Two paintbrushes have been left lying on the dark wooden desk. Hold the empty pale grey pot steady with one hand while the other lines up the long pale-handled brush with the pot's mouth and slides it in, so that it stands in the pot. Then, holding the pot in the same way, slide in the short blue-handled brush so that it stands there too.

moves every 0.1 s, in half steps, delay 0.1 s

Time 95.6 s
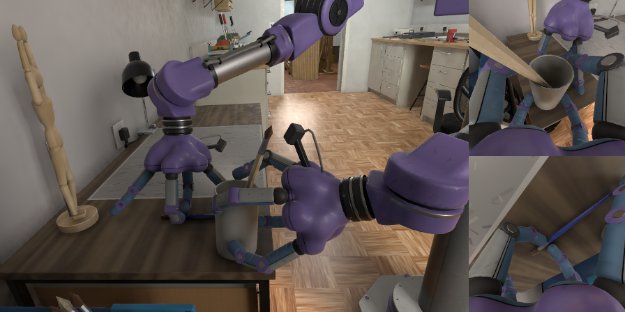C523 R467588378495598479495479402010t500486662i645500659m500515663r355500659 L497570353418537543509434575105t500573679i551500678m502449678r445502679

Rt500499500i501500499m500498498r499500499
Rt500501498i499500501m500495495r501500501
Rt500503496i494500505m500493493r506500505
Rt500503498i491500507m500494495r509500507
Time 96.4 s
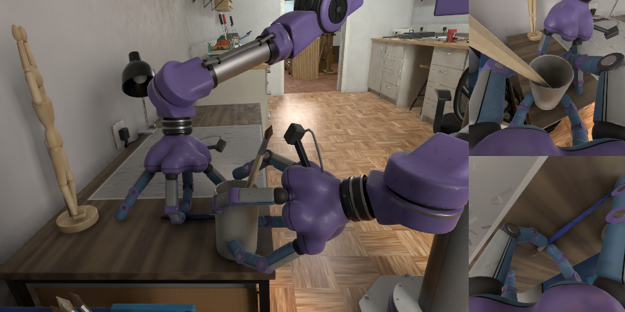C523 R467588377496598479495479402007t500487662i641500662m499514662r367500668 L497570353418537543509434575105t500573679i551500678m502449678r445502679

R500508500r507500504
Rr508500505
hold
R501510502r508500505
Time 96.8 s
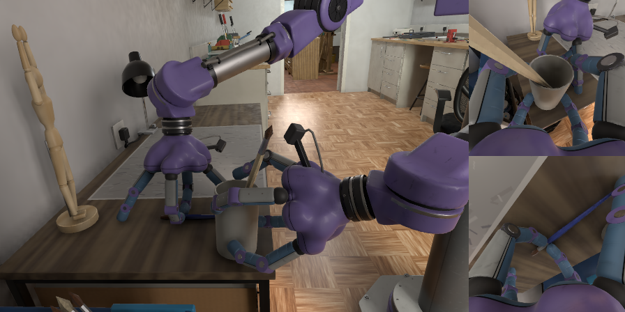C523 R467588377496598479495479402007t500487662i641500662m499513662r371500670 L497570353418537543509434575105t500573679i551500678m502449678r445502679

hold
hold
Rr506500503
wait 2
Ri502500498m501495497r496500497
Rt500504497m501497498r495500497
Ri502499498r495500497
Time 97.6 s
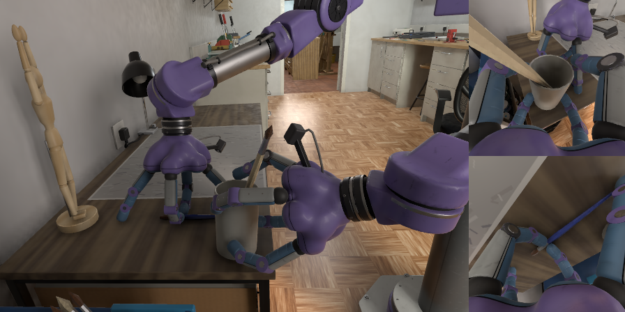C523 R466588377495598479495479402007t500487662i641500661m499514662r371500670 L497570353418537543509434575105t500573679i551500678m502449678r445502679

Rt500502499m501496498r495500497
Ri502498498r496500497
Rm501495497
Ri502500498r498500498
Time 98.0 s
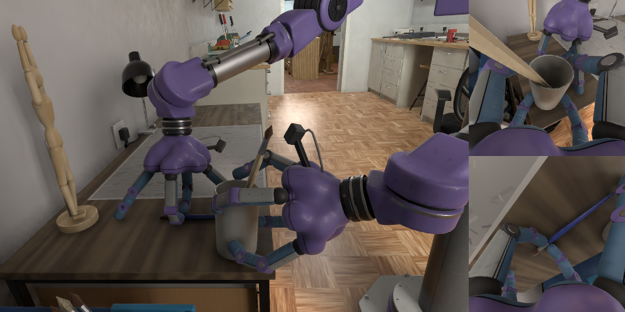C523 R466588378495598479495479402008t500487661i644499659m499515663r364500666 L497570353418537543509434575105t500573679i551500678m502449678r445502679

Rr497500498
hold
hold
hold
hold
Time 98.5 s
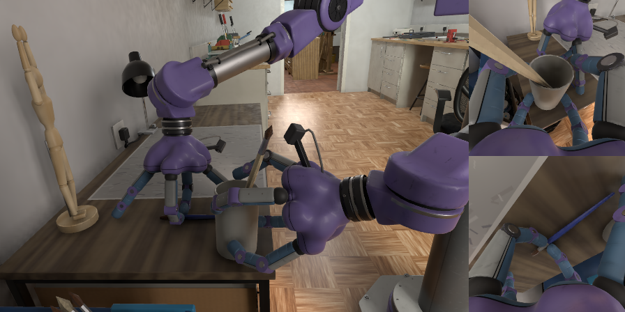C523 R466588377495598480495479402008t500487661i646499657m499515662r361500664 L497570353418537543509434575105t500573679i551500678m502449678r445502679

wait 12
R503504501
R506502501
R509498503502500499500
R516496509506500498500i502501498r498500498
R522494514511500498500
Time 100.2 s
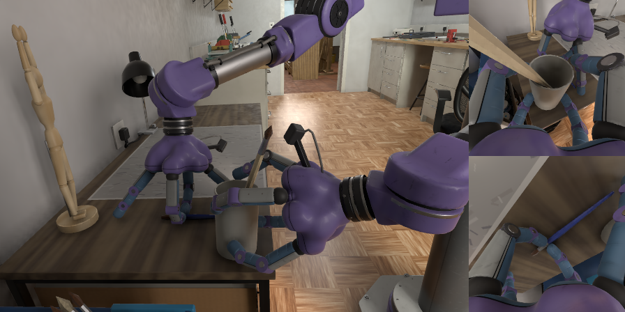C523 R467588378496598480495480402008t500487662i646499657m500514662r361500664 L497570353418537543509434575105t500573679i551500678m502449678r445502679

R528498520512500497500r499500499
R532500522515500497500m500498499r501500501
R532500522515500497500
R530502519512500497500
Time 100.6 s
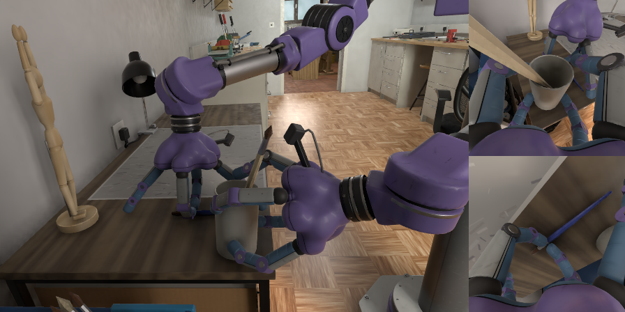C523 R473587382497599488495488401006t500487662i648500655m500513662r360500662 L497571353418537543509434575105t500573679i551500678m502449678r445502679

R523504516512500497500
R517508510
R509508506
R505508504i499500500r499500499
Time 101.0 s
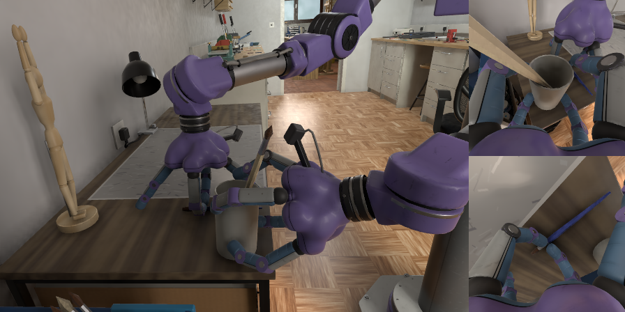C523 R477587385498600496494496400006t500488661i648500655m500513661r361500663 L497570353418537543509434575105t500573679i551500678m502449678r445502679

hold
Ri499500501
Ri498500501r501500500
hold
Ri499500501
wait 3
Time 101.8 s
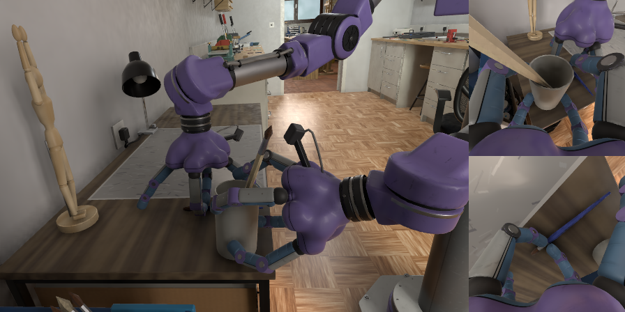C523 R478587385499600496494496400006t500488661i644500658m499513661r362500664 L497570353418537543509434575105t500573679i551500678m502449678r445502679

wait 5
Rr501500501
Rt500501500m500499500
Rt500499500m500501500r500500499
Rt500497500m500503500r500500499
Rt500494500m500505500r499500499
Rt500491501i501500500m501508502r496500498
Rt500494501r494500496
Rt500497501i501500500
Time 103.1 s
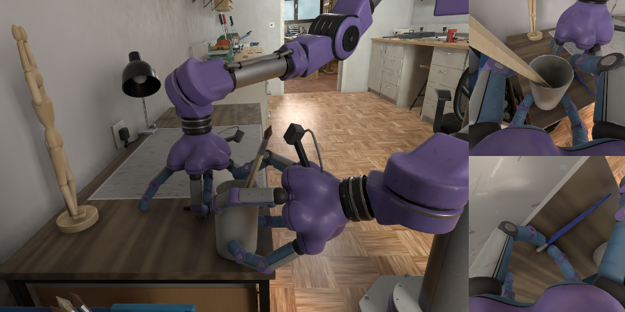C523 R478588386499600496494496400017t500482661i645500658m499518661r361500662 L497571353418537543509434575105t500573679i551500678m502449678r445502679

Rr496500497
R500496500
R500490500
R498484501
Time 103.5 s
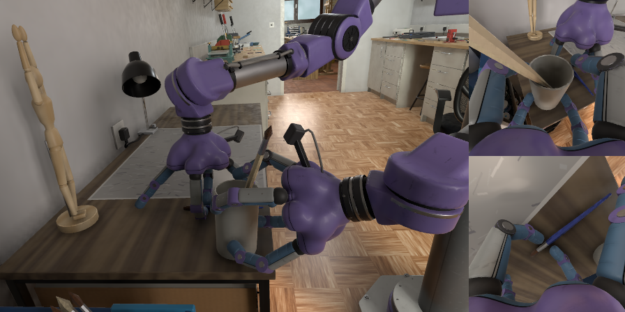C523 R478588385499600496494496400024t500479662i646500657m500522663r354500658 L497571353418537543509434575105t500573679i551500678m502449678r445502679

R496480501
R487484499502500499500
R482490498
R476498500502502499500
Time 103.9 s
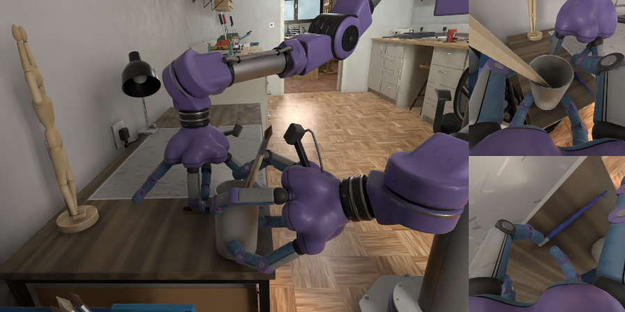C523 R477584386499600497494497400024t500479662i646500658m500522663r354500658 L497570353418537543509434575105t500573679i551500678m502449678r445502679

R476502500502502499500
R481506501
R490512500
R496516501
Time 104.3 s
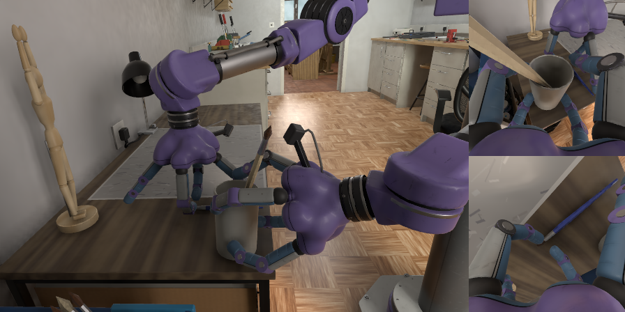C523 R472584385500600498494498400024t500479662i646500658m500522663r354500658 L497571353418538543509434575105t500573679i551500678m502449678r445502679

R499516498
R502514499
R500510500i501500499
Ri501500499
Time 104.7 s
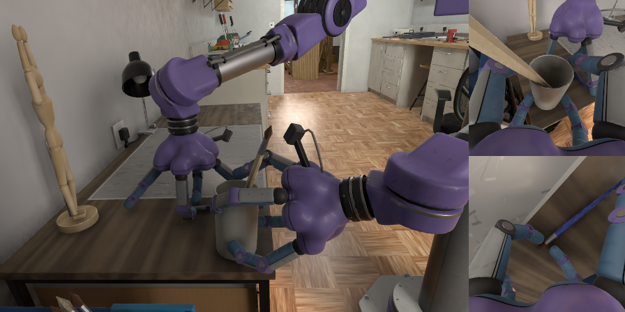C523 R472588386500600498494498400024t500479662i647500657m500522663r354500658 L497571353418538543509434575105t500573679i551500678m502449678r445502679

R500504500501500502500
Ri499500501
R499504498501500502500
Ri498500502
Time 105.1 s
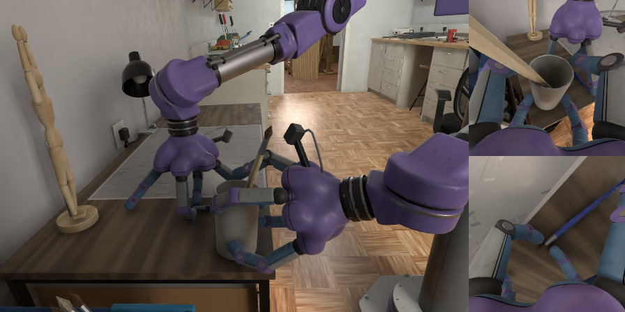C523 R472588386500600498494498400024t500479662i649500655m500522663r354500658 L497571353418537543509434575105t500573679i551500678m502449678r445502679

R499502498i496499503
R500502500i496500504
Ri497500503
Ri495500504
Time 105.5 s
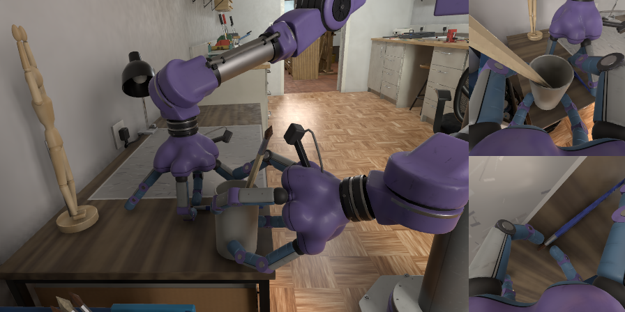C523 R472588386501600498494498400024t500479662i648500655m500522663r354500658 L497571353418537543509434575105t500573679i551500678m502449678r445502679

hold
hold
hold
Ri495499504
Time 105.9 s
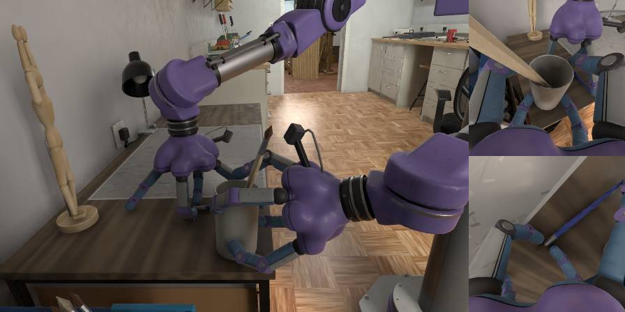C523 R472588386501600498493498400024t500479662i647500656m500522663r354500658 L497571353418537543509434575105t500573679i551500678m502449678r445502679

hold
Ri495500505
Rt500504500i497500503m500495500
Ri498500502
Rt500504500i499500501m500495500
Rt500504501m500495500
Rt500504501m500495500
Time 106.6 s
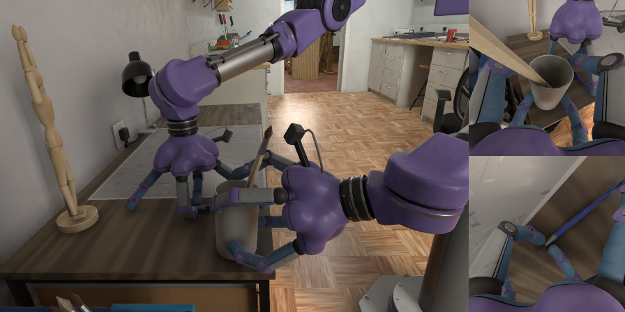C523 R472588386501600498493498400015t500483662i647500656m500518663r354500658 L497571353418537543509434575105t500573679i551500678m502449678r445502679

Rt500505500m500495500
Rt500501500m500499500
Rt500502498i497500503m500497497r501500501
Rt500503497i493500506m500494495r505500504
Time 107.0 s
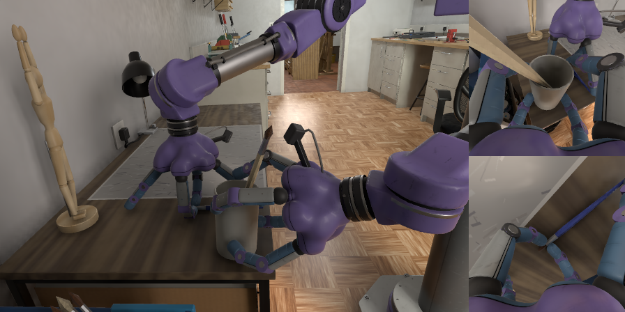C523 R472588386501600498493498400009t500486663i648500656m500514664r354500658 L497570353418537543509434575105t500573679i551500678m502449678r445502679

Rt500505496m500492494r507500506
Ri493500506r508500506
Ri493500506m500492495r508500506
Ri493500506r508500506
R499506498r508500506
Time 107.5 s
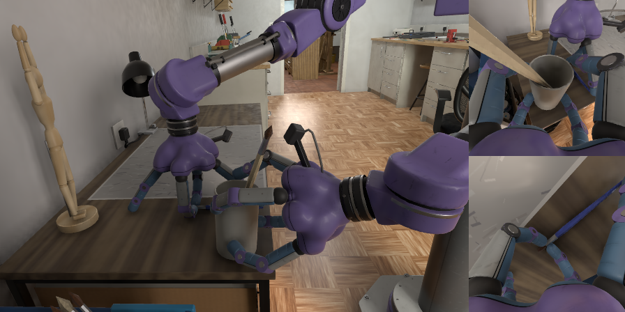C523 R472588386501600498493498400007t500487662i646500657m500513662r362500664 L497570353418537543509434575105t500573679i551500678m502449678r445502679

Ri493500506r508500506
hold
R500508500r508500505
hold
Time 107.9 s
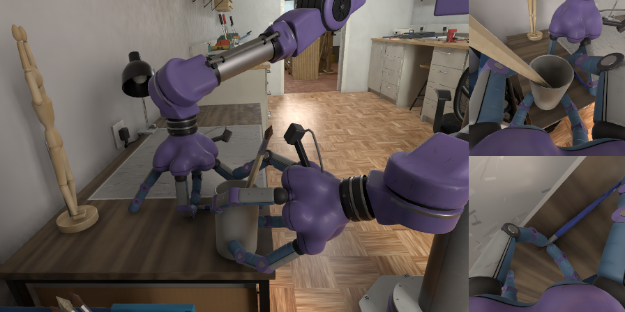C523 R472588386500600498493498400007t500487662i646500657m500513662r364500666 L497570353418537543509434575105t500573679i551500678m502449678r445502679

Rr508500505
hold
Rr508500505
hold
hold
hold
Rr508501505
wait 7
R503506501
R503500501
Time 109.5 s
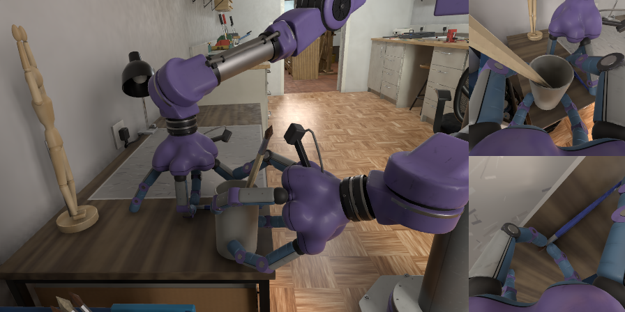C523 R471587385500600498493498400007t500487662i646500657m500513662r367500667 L497570353418537543509434575105t500573679i551500678m502449678r445502679

R503494501
R503488501i492500506r508500505
R501484502i492500506r508500505
R500478500i492500506r509500505
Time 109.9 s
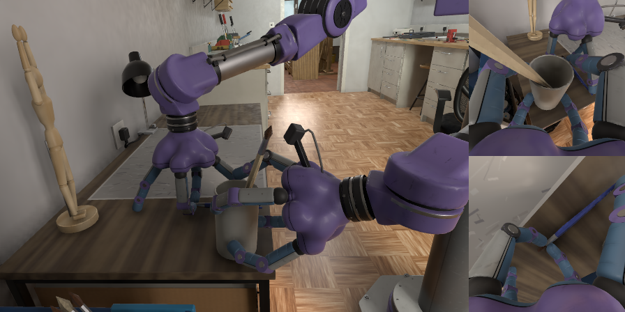C523 R472586386500600498494498400007t500487662i640500663m500513662r375500672 L497571353418537543509434575105t500573679i551500678m502449678r445502679

R500470500i492500505r506500503
R500464500i492500505
R500464500i492500505r503500501
R500472500i492500505
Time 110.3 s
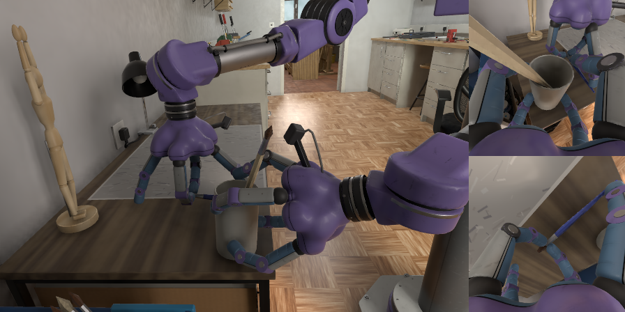C523 R472579386499600498493498400007t500487662i630500669m500513662r382500676 L497570353418537543509434575105t500573679i551500678m502449678r445502679

R500484500i492500505r502500501
R500494500i492500504
Ri492500504
hold
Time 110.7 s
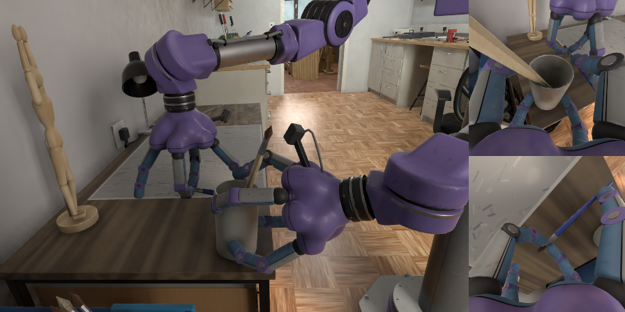C523 R472576386500600498493498400007t500487662i620500674m500513662r384500677 L497571353418537543509434575105t500573679i551500678m502449678r445502679

hold
hold
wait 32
R500492500
R499484498500498500500
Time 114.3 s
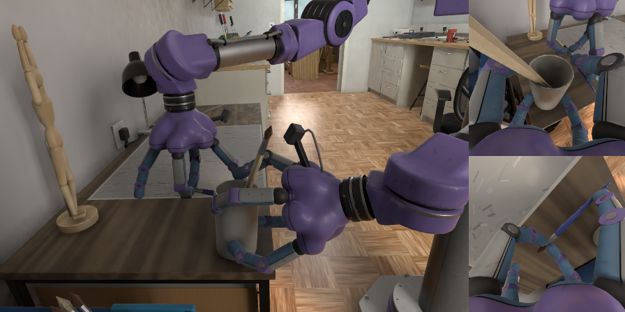C523 R472576386500600498493498400007t500487662i617500676m500513662r384500677 L497571353418537543509434575105t500573679i551500678m502449678r445502679

R497476495496494501500
R497472492494490502500
R495466489489486502500
R493460486486480505500
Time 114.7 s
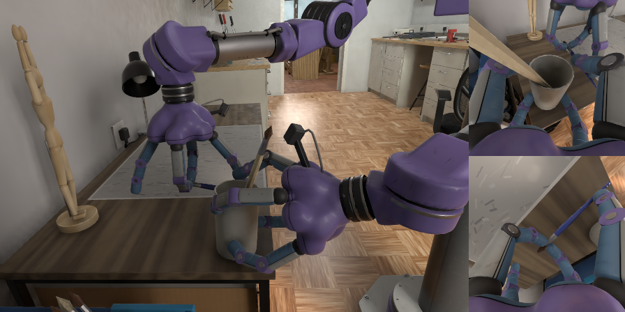C523 R471571385499600496497496400007t500487662i617500676m500513662r384500677 L497571353418537543509434575105t500573679i551500678m502449678r445502679

R492460484483476504500
R494462480480472506500
R494466477478470507500
R494466477478470507500
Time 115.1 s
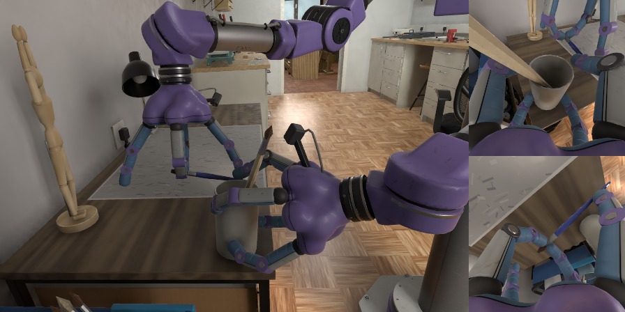C523 R470563381497599484515484402007t500487662i617500676m500513662r384500677 L497571353418537543509434575105t500573679i551500678m502449678r445502679

R494464480478470507500
R496464481477470509500
R499464481477470509500
R499464481477470509500
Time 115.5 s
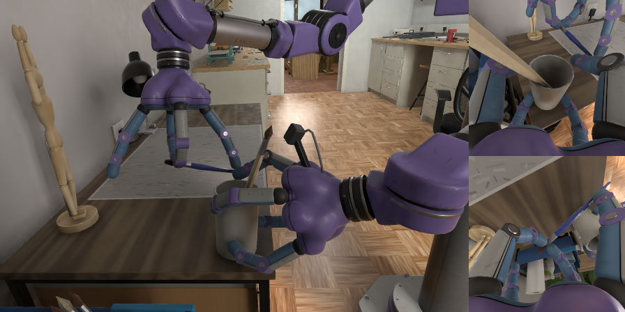C523 R469556375497595468537471412007t500487662i617500676m500513662r384500677 L497570353418537543509434575105t500573679i551500678m502449678r445502679

R501464480478470510500
R502464482478470510500
R503462483478470510500
R503464483477470509500
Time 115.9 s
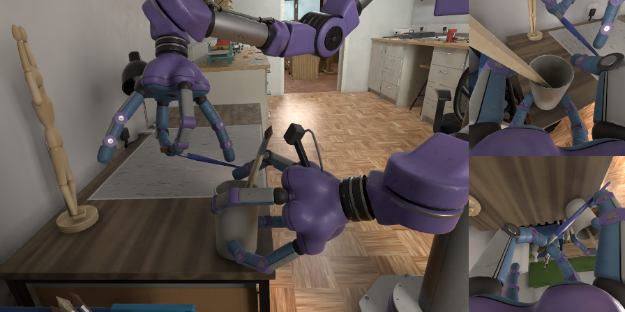C523 R469548371499588453558462428007t500487662i617500676m500513662r384500677 L497571353418537543509434575105t500573679i551500678m502449678r445502679

R506464481475472510500
R508464483476472511500
R508464487476472511500
R509462484476472511500
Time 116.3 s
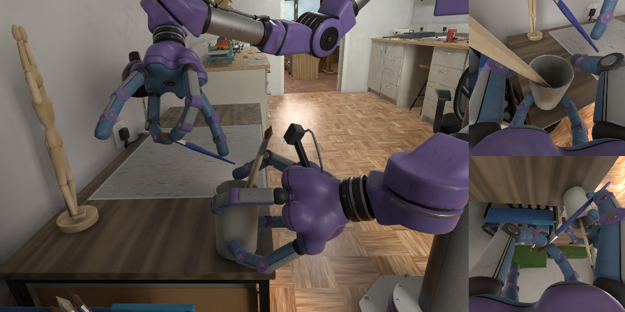C523 R471540367504579439575457449007t500487662i617500676m500513662r384500677 L497570353418537543509434575105t500573679i551500678m502449678r445502679

R510464483476472511500
R512464485476472511500
R513468487476472511500
R514468485476474514500
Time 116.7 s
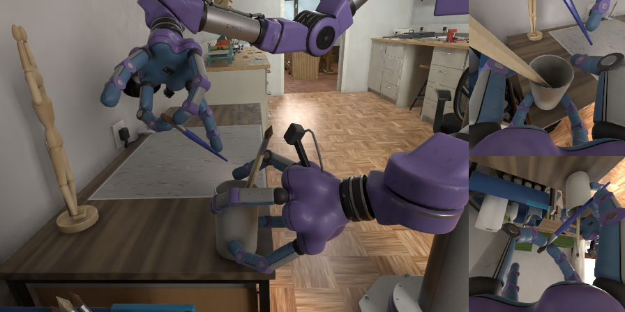C523 R473531363511568428587458473007t500487662i617500676m500513662r384500677 L497571353418537543509434575105t500573679i551500678m502449678r445502679

R516468484476474514500
R517470486475474512500
R520472486475474512500
R523476487475474512500
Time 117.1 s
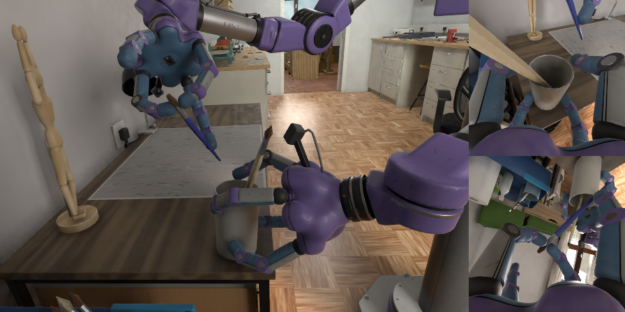C523 R477524359520556420593465498007t500487662i617500676m500513662r384500677 L497571353418537543509434575105t500573679i551500678m502449678r445502679

R524476486475474512500
R524480486475474512500
R529484485475474512500
R531490486475476512500i499500501m501493495
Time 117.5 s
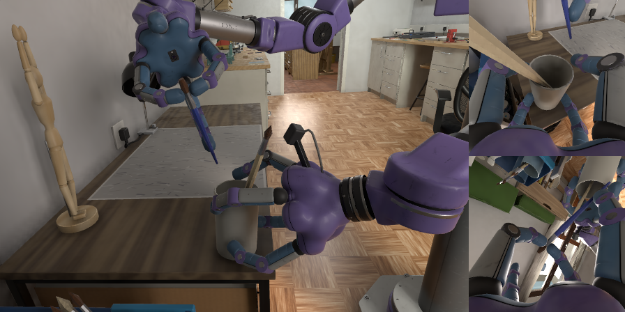C523 R482519357531544415595476522007t500487662i617500676m500513662r384500677 L497571353418537543509434575105t500573679i551500678m502449678r445502679

R534496486475478512500
R534500489475478512500
R530502491478480510500
R524502493483486507500
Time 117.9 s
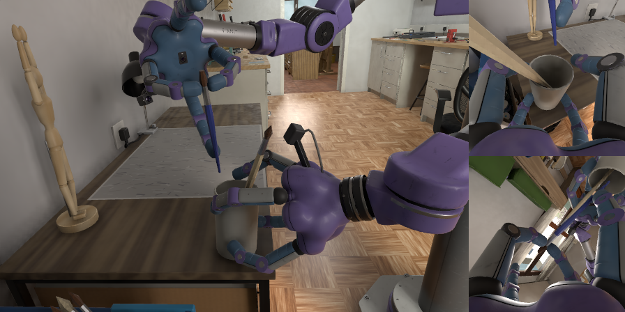C523 R490517354542531415591491541007t500487662i616500677m500513662r384500677 L497571353418537543509434575105t500573679i551500678m502449678r445502679

R518502495489490505500
R514504495492494503500
R507502495496496501500
R502502499
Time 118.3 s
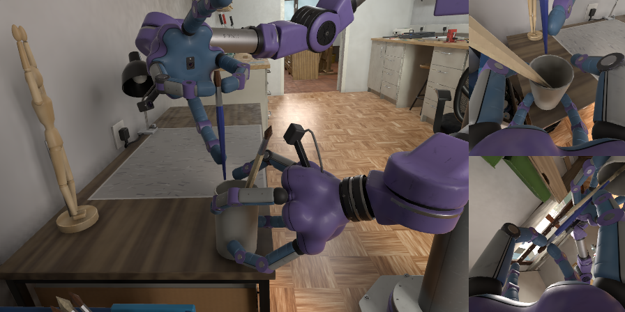C523 R494517353547525415587499549007t500487662i616500677m500513662r384500677 L497571353418537543509434575105t500573679i551500678m502449678r445502679

hold
hold
hold
hold
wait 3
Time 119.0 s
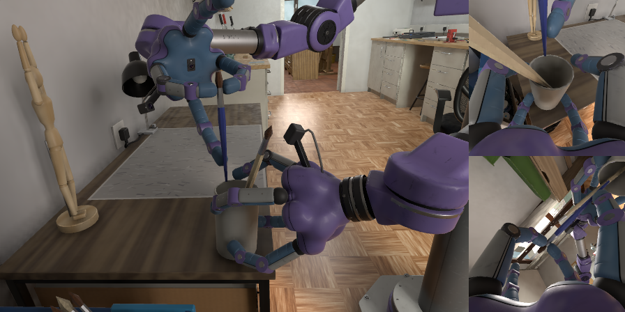C523 R494517352548524416587499549007t500487662i616500677m500513662r384500677 L497571353418537543509434575105t500573679i551500678m502449678r445502679

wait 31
R500506500
R498516501
R498530504
R496540505501500502500
R496542508505500504500
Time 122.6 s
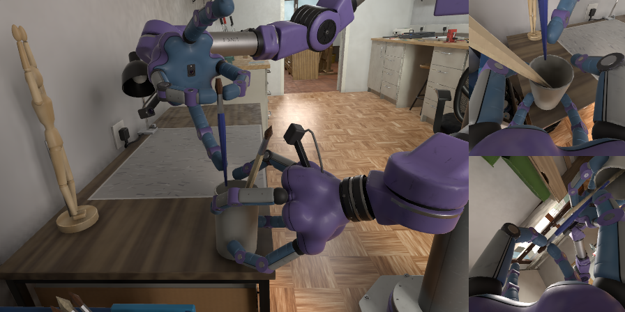C523 R494521353548524416587499549007t500487662i616500677m500513662r384500677 L497571353418537543509434575105t500573679i551500678m502449678r445502679

R494536509509500506500
R495526513516500509500
R493516514520500511500m499493496
R493514512521500513500
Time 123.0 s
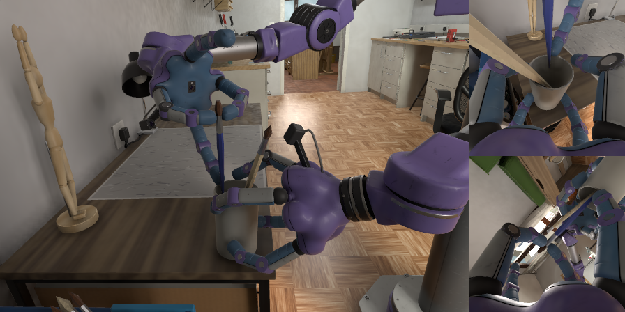C523 R493528355547531417587500550007t500487662i615500678m500513662r384500677 L497571353418538543509434575105t500573679i551500678m502449678r445502679

R495518506522500511500
R500532500522500511500
R504540495518500512500
R506550491517500510500
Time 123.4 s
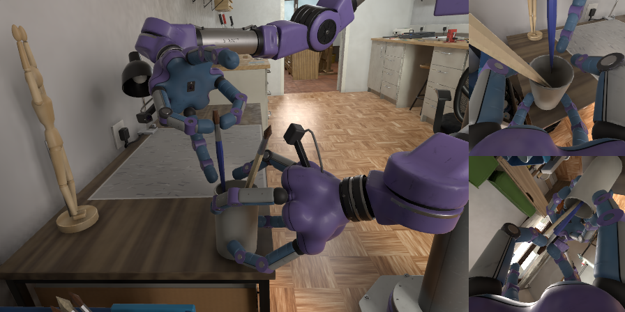C523 R492533356544547423587500549007t500487662i615500678m499513663r384500677 L497571353418537543509434575105t500573679i551500678m502449678r445502679

R507550488516500509500
R507546488513500508500
R506540491512500507500
R504530492509500506500
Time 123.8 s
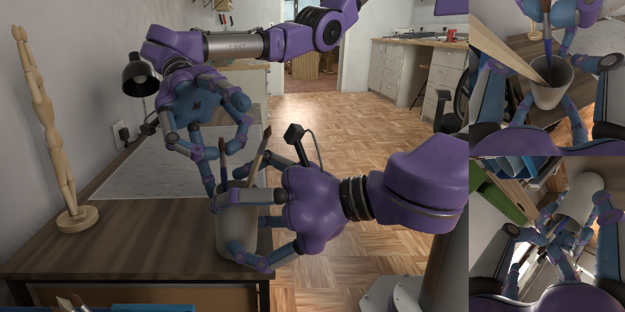C523 R493544354541558429587500550007t500487662i615500678m499513663r384500677 L497571353418537543509434575105t500573679i551500678m502449678r445502679

R504522492507500503500
R502516496504502502500
R499510498504502502500m501493495
R500504500
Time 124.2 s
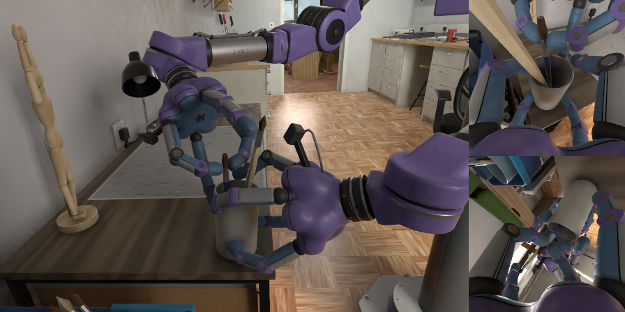C523 R494550353539562432587500549007t500487662i615500678m499513663r384500677 L497571353418537543509434575105t500573679i551500678m502449678r445502679

hold
hold
R500500500
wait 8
Rt500502499m500497498
Rt500499500m500501500
Rt500497500m500503500
